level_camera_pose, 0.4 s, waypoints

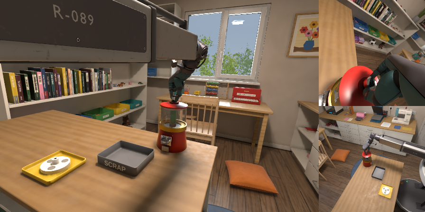R 75 136 739, 1 100 0, -45 1 89, 7, tips 15 29 122, 16 70 123, 7 32 71, -8 28 65, -17 31 57. Base. Camera 380, 1 24 97, 100 -4 0
R519534435501600500455501589007t500500500i500500500m500500500r500500500l500500500 B500500500

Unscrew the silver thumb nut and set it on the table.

R519534435500600500433500575007i500501500m500500499l501500501
